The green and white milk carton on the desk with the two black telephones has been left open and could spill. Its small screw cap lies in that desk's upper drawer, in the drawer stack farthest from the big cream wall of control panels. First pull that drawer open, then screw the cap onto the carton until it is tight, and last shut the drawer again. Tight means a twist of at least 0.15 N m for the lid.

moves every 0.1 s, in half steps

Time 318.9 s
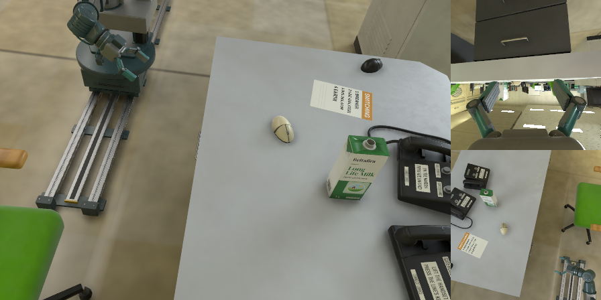C549 R449701510579557479525501597097e400675546

hold
R502502498498498500500
R505506497496496501500
R511512492492490503500
R518520488485484506500
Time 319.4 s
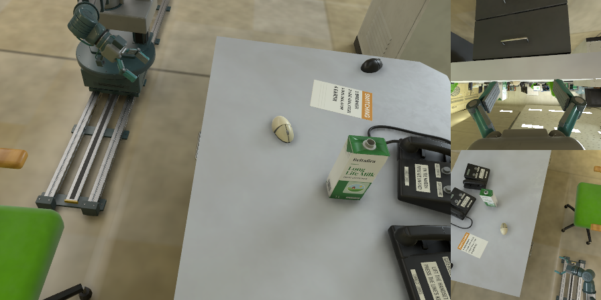C549 R450701510580557479523503597097e401675546

R529530482478476509500
R536540477472470510500
R544548472466464513500
R549554467462458515460
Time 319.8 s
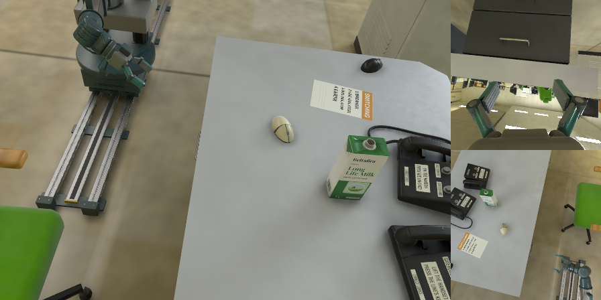C549 R454706507579558483511515598097e406679540

R552558465457454516460
R554560463457454516460
R556560464457452516460
R556560464457452516460
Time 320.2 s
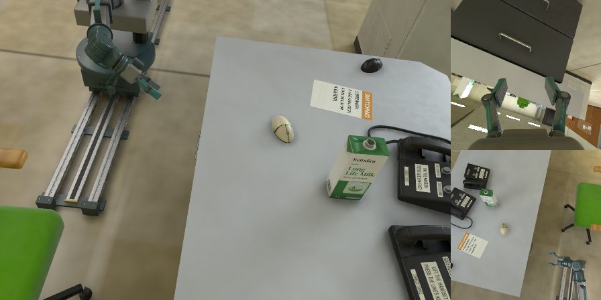C549 R464717500578562489480540590065e414686531

R556560464455452516500
R556560464455452516500
R554560463455454516500
R554560463455454516500
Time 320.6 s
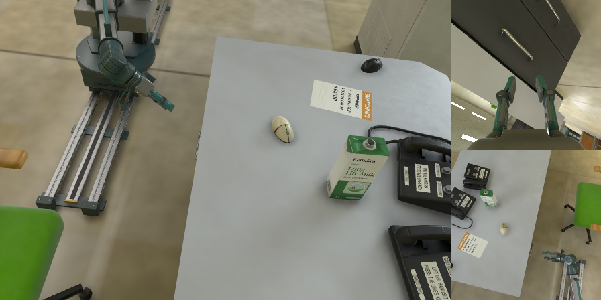C549 R473727494574567494454557568039e424692522

R554560463455454516500
R554562463457452516500
R552558463457454516500
R549556467459458516500
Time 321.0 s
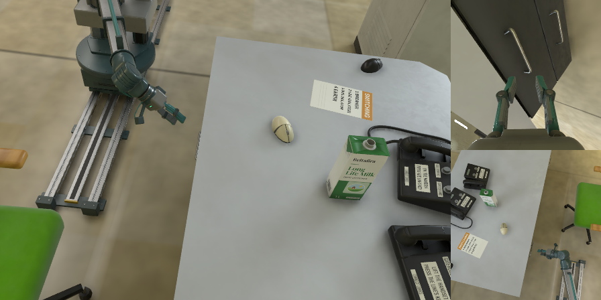C549 R482736488569572496434565538039e435698515

R543548470466464513500
R536540475470468512500
R529530480478476509500
R520522487483482506500
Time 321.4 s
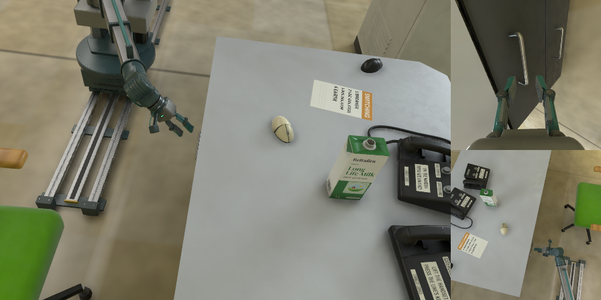C549 R488744484565576495425565512039e443702510

R511512492
R505506497
hold
hold
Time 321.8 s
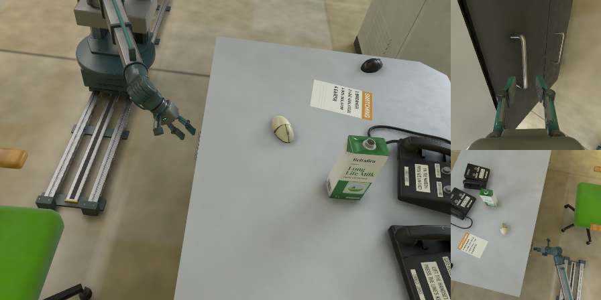C549 R490745483564576495424564506039e445703509

hold
R504504499
R510510497
R519522495
R527532492
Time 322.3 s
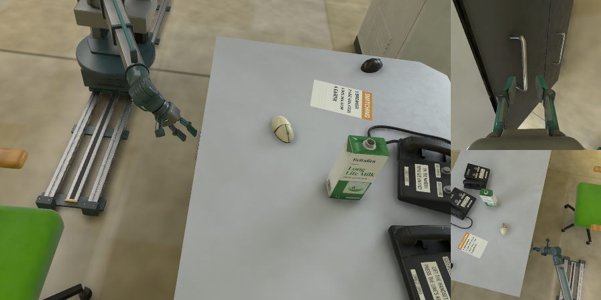C549 R491747482564576495424564506039e446704509

R536540489
R542546488
R542546488500500502500
R538544489
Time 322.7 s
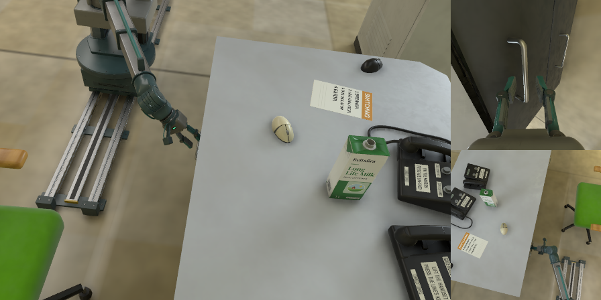C549 R498755480564577495424564506039e452711507

R529534492
R521524495
hold
hold
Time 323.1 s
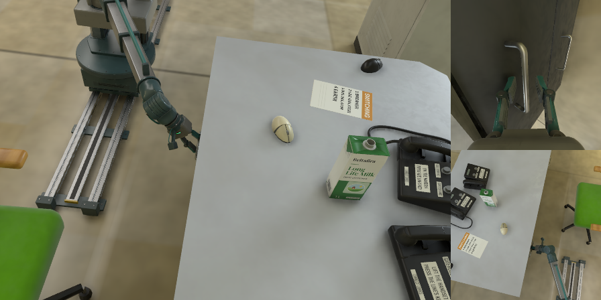C549 R501758480564577495423564506039e455715506

hold
R500500500500500500462
hold
hold
hold
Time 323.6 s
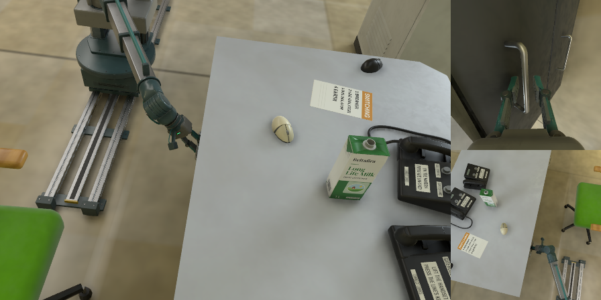C549 R501759480564577495423564506022e456715506

hold
hold
R500502500
hold
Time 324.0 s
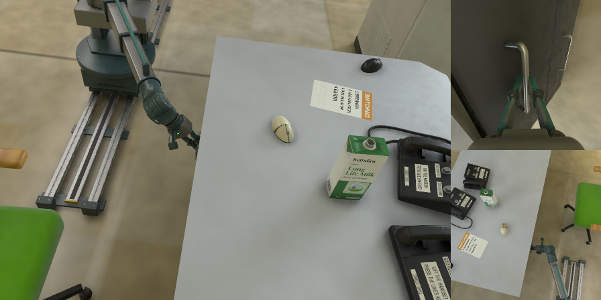C549 R501758480564577495423564506009e456715506

R496502499
R488502500
R473502502
R455502504
R432502506
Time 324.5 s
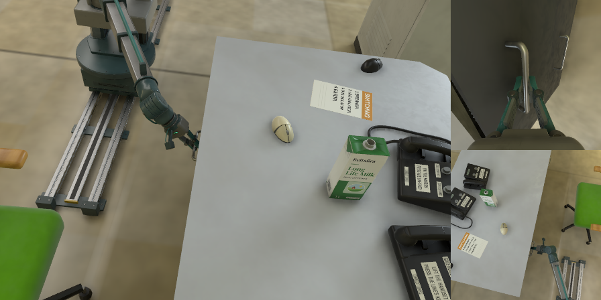C549 R497758480564577495423564506009e453715506

R412502508
R392502509
R378502509
R367502509
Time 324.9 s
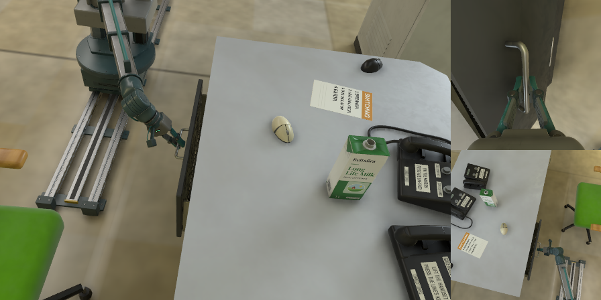C549 R481758481564577495423564506009e439715508

R363502511
R361502510
R361502510
R361502510
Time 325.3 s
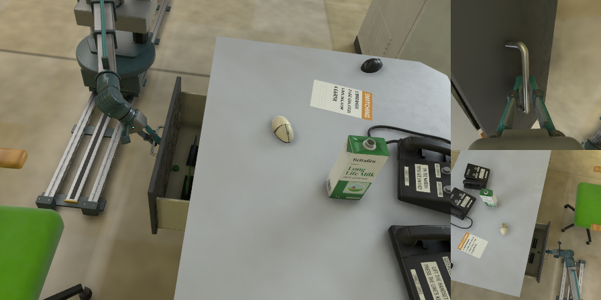C549 R459758483564577495423564506009e420715510

R359502510
R359502510
R359502510
R365502511
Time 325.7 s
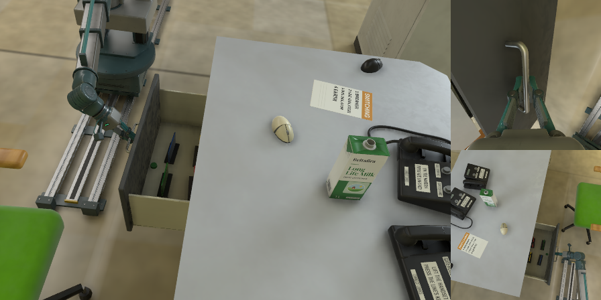C549 R437758485564577495424564506009e400715512

R373502510
R388502508
R404502506
R426502506
